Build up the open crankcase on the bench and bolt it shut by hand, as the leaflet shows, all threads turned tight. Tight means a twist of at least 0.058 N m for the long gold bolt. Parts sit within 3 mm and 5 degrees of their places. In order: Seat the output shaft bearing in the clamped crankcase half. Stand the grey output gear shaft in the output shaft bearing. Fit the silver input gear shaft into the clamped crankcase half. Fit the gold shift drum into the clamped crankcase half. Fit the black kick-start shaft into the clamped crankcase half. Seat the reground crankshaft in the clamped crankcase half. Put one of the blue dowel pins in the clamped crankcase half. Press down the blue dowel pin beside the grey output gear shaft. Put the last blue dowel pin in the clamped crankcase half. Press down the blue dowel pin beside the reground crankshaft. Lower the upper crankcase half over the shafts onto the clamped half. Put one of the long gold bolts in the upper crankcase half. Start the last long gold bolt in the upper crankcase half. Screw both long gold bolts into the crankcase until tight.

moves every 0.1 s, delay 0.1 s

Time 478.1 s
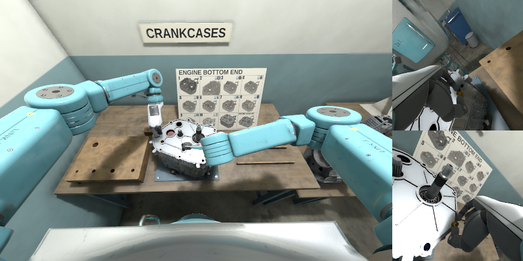C553 R521617309500600500547500588008t517530606i519562608m507544566e580563295 L458617333500600499480501598008t517470606i518439608m507456565e427551299

R499500502500457500500m500500506 L501500501501457500500m499501507
R499500501499446500500m500499505 L499500501500447500500e450501484
R499500500499444500500 L499499501500444499500
R499499501500444500500 L500499502500443499500m500500502e447496475
R499500500500444501500 L499500502500444499500
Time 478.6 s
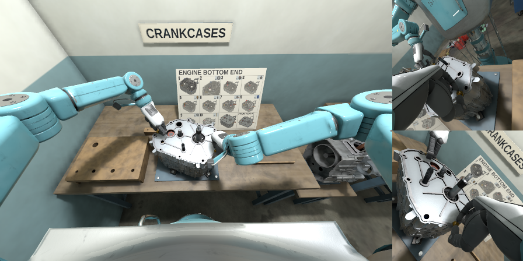C553 R520618309501600500469501595007t517531606i518563608m507544574e596550292 L458617334499600500415499553007t518469606i518437608m506457573e408551293

R499500500499445501500e519466490 L499500501500445499500
R498500500499447501500 L499499501500447499500e466482477
R498498502500462501500 L499499500500462499500
R499498503500479501500 L500499500500479498500
R500500501500488501500 L501500500500488499500
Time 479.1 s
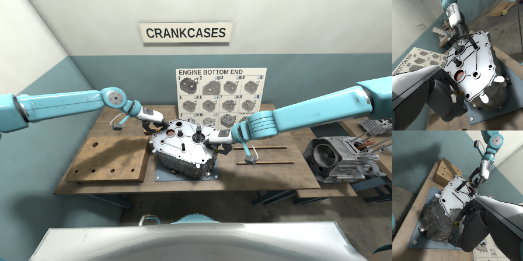C553 R520617309500600500408500540007t517531606i518563608m507544574e603531290 L457617334500600499404499472007t518469606i518437608m506457574e389544282

R500500500500490500500 L500500500500489500500
R499500499499490500500 L500500500500489500500e498490499
R500500498499489500500e476474507 L499500500500490500500
R500500500500490500500e478479505 L499500500500490500500
R498501502501490500500e501507501 L500500500500490500500e499495499
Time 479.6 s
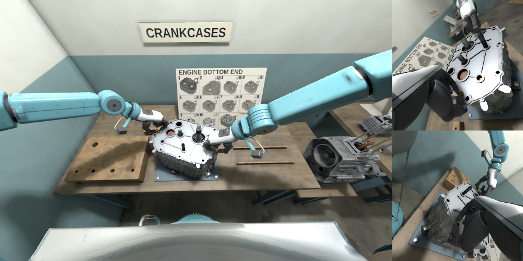C553 R520617309500600499402500521007t517531606i518563608m507544574e594519293 L457617334500600499412500453007t518469606i518437608m506457574e387540280

R499500502501490500500e525533494 L500499500500490500500
R502500499499489500500 L500501499500490500500
R501501500500486500500e517533494 L500500500500487500500e496501497
R499501499500479499500e511537496 L498501499500479500500
R499500499500472500500e505539498 L498501500500472500500
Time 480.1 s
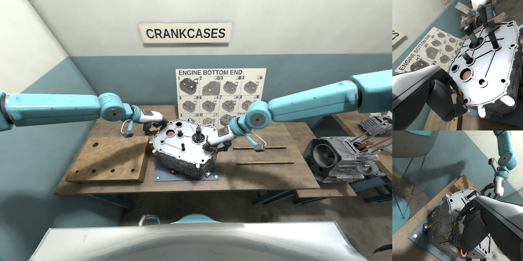C553 R519618310500600500400500499007t517531606i518563608m507544574e600531291 L457617334500600499424500435007t518469606i518437608m506457574e386539280

R500499499500469501500 L500499500500468500500
R500501499500462500500 L500500500500461500500
R499500499500452500500 L498500501500452500500
R499500498500445500500e460510519 L498500501501446500500
R500500498500444500500 L499500500501444500500
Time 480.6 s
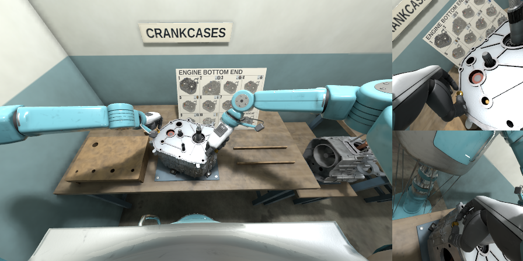C553 R519617309500600500425499434007t517531606i518563608m507544574e595545294 L456617334500600499485499401007t518469606i518437608m506457574e387547280

R501500499501444500500e453501516 L500499499501443500500e538516525
R501501498501445499500 L500500498500444500500
R501500499501460499500 L500500498500460501500
R501500500500482499500 L500501498499482501500
hold
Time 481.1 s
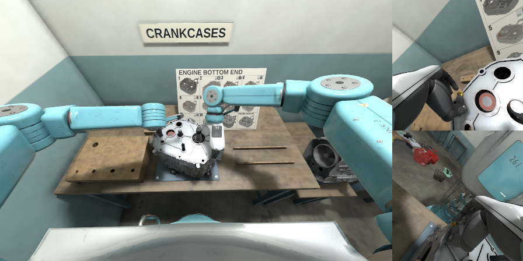C553 R519617308499600499501499400007t517531606i518563608m507544574e574547301 L456617333500600501565500424007t518469606i518437608m506457574e404556290

hold
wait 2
Rt500504500i500496500 Lt500496500i500504500
Rt500505500i500495500 Lt500495500i501505500
Ri500495500 Li501505500
Rt500498500i500495500 L500500500t500502500i501505500
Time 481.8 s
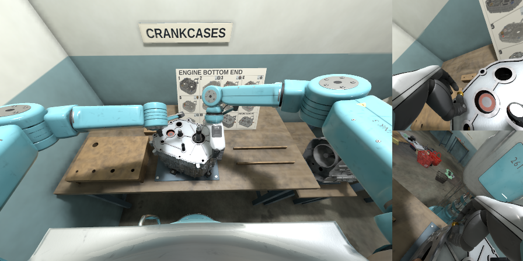C553 R519617308500600500502500400003t517534606i518560608m507544574e573547301 L456617333500600500566500425004t517467607i518440608m506457574e405556290

R500501499500499500500i501495500 Li500505500
Ri501495500 Li500505500
Rt501502499i501498499 Lt500501500
Rt501504499i500498498m500500498 Lt501497499i501502498m500499499
Rt501505499i500497498m500500497 Lt501496498i501503497m500500498
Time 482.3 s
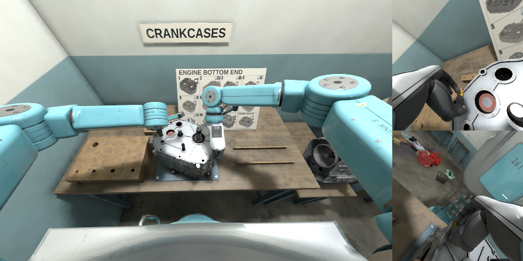C553 R519617308500600500503500400002t517532606i519555608m507544574e573547302 L456617334500600500566500425003t517469607i519445609m506457574e405556290

Lt501495498i501504497m500500497
Rm500500497 Lt500496498m500500497
Lt500496498i501506497m500500497
R500501500500507500500 L500501501500507500500m500500497
R500501501500527500500e520498496 L500501502500527500500t500495497i501507496m500500497e480489492
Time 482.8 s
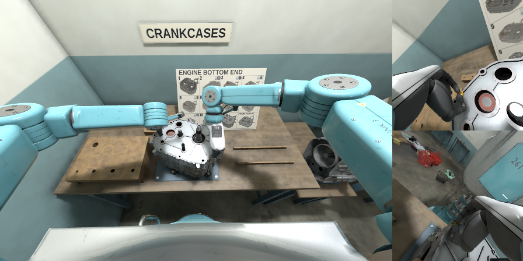C553 R519617308500600500503500400001t517534607i519555608m507544570e573547302 L456617333500600500566500425001t518466606i519445608m506457570e405556290

R500501502500546500500 L500501502500546500500
R500501502500555500500e545499486 L501501502500554500500t501494497i501508496m500499498
R500501502500557500500 L501501502500556500500
R501501502500557500500e544493481 L501501501500557500500t501492496i502509495m500499498e472481479
R501501502499553501500 L501502500500554500500
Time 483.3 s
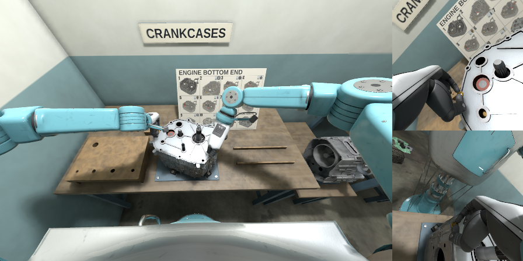C553 R519617309501600501433501426001t517534607i519555608m507544569e590546296 L456617334500600500497500400001t518466607i519445608m506456567e390549282

R501501501499543501500e527487486 L501501500500543499500t501491495i502510494m500500497e493477496
R501501501500535501500e516482491 L501501500500534499500
R501501501500530500500e507478496 L501501500500530500500
R501501501500528500500 L501501500500527500500
R501501501500525501500e497473501 L500501500500524500500
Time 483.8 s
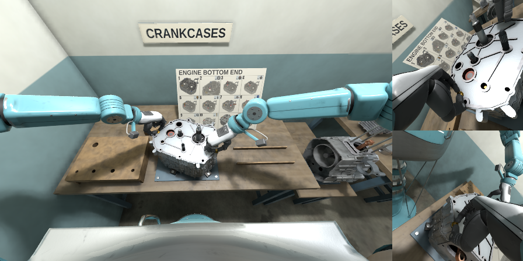C553 R519617310501600500400501491001t518534607i519555608m507544569e602538290 L457617334500600499429500430001t517466607i519445608m506455564e386538280

R501501500500523501500 L500501501501522500500e500513500
R501501499499521500500 L500501500501522500500
R500501499499521500500 L500501500500522500500
R501502499500524500500 L500501500500524501500
R501502499500535500500 L500501500500535501500
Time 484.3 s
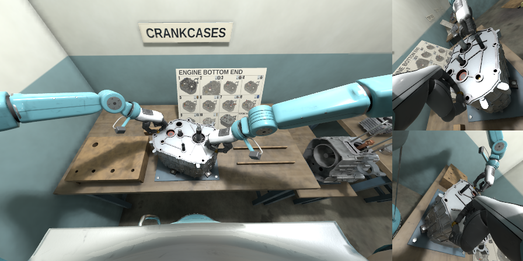C553 R519617309500600499405501532001t517534607i519555608m507544569e603533289 L457617334500600500407500465001t518466607i519445608m506456563e388542281

R502502499500546500500e505540493 L501501500500546500500
R502502500501553500500 L501501499500552500500
R502501500501555500500 L500501499500555500500
R501501499500556500500e465531516 L500501499500556500500e550505527
R501501499500557500500t500503498i501495497 L500501499500556500500
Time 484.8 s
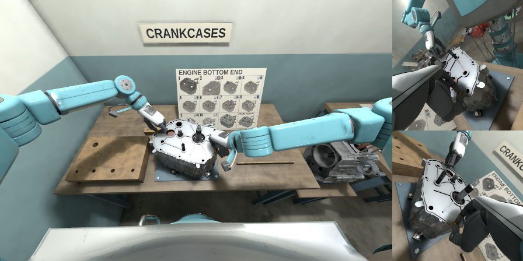C553 R520617310500600500458500591001t517534607i519556608m507544569e603552288 L458617334500600500410500543001t518466607i519445608m506456563e402550290

R501501499500557500500e451530515 L499501499500556501500
R501501498500554499500e451520514 L499501499500554501500
R500501499500536499500 L499501499500536501500
R500501499e485501504 L499501500500515501500
R500501500500503499500
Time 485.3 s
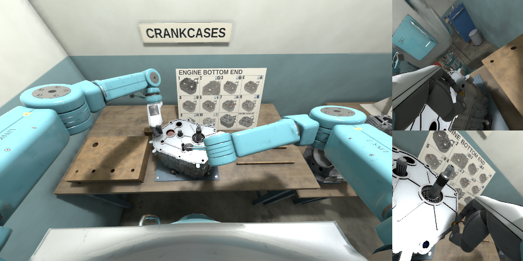C553 R521617309499600500546500589001t517534606i519556608m507544569e581563295 L458617333501600499478501598001t518466607i519445608m506456563e426550299

Lt500493495i502509495m500499499
Rm500500499 Lt500496497i501506497
hold
Lt501495497i501507497
Lt501494496i502508496
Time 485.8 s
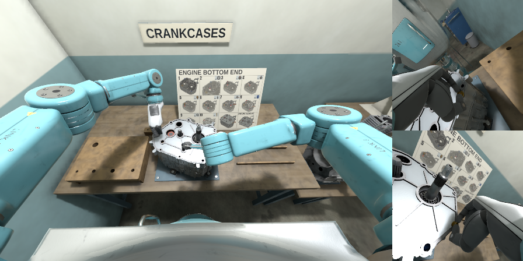C553 R521617309500600500548500588001t517534606i519556608m507544569e580563296 L458617333500600499481501598002t518466607i519445608m506455563e427550299

Lt501493495i502509495
Rt500502499i501496498 Lt500493496i501508496
Rt500501499i500498499 Lt500497498i500504498
Rt500499500i500501500 Lt500501500i499500500
R500501500 Li499499500
Rt500498500i500502500 Lt501503500i500498500
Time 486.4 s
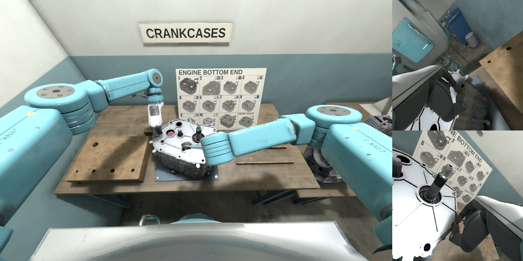C553 R521617309500600500548500588001t517534606i519556608m507544568e580563296 L458617333500600499481501598002t517466607i520445608m506455562e427550299

Rt500497500i499503500 Lt501503500i500497500
Rt500496500i499505500 Lt500504500i500495500
Rt500498500 Lt500502500i499495500m500501502
Rt500501500i499504500 Lt500499500i499496500m500501505
Rt500501500 Lm500501506
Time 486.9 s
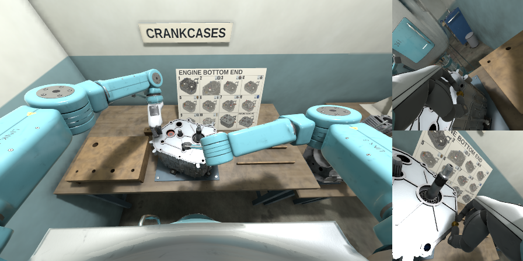C553 R521618309500600500548500588007t517530606i518561608m507544568e580563296 L458617333500600499481501598009t518471607i519439608m506455563e427551299

R500500500500498500500 L500500500500499500500m500500506
R500500501500482500500e512480503 L501500501501482500500m500500506
R500500502500461500500i500500501 L501500501501460500500m500501505e464499492
R499500501500448500500i500499501 L500500501500447500500
R499500500500444500500i500500501m500500501 L499500502500444499500m500500502e446498480
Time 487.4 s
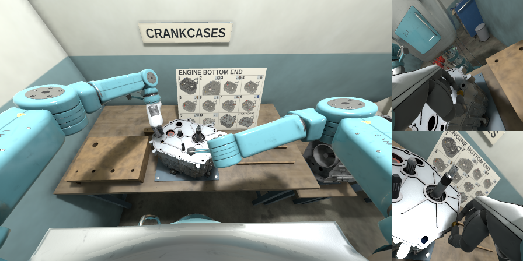C553 R521617309500600500523500597007t517531606i518563608m507544568e586556296 L458618333499600500455499589007t518469607i518437608m506456572e420550297

R499500500500443500500 L499500502500444499500
R498500501499444500500i500501500 L499499502500444499500
R498500500499445500500i500501499m500500502e521467489 L499499501500444499500e456490473
R498500500499446501500i500500499m500500503 L499500501500446499500
R499499501500459502500t501501500m499500504 L499500500501459499500e478480485
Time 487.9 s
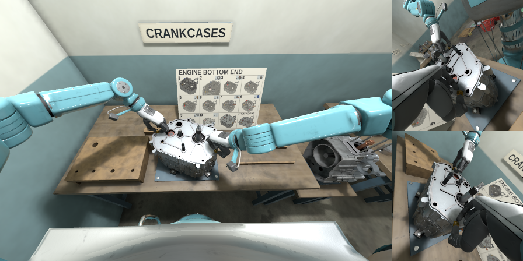C553 R520618309502600500429501571008t517531606i518563608m507544570e604541288 L457617334499600499400499509007t518469607i518437608m506456574e394548286

R499498503500477502500 L500499500501476499500
R500500501499487500500 L500499500500486499500
R500500500499489500500m500500501 L500500500500489499500
R499500500500490500500 L499500500500490500500
R499500499500490500500 L500500500500491500500
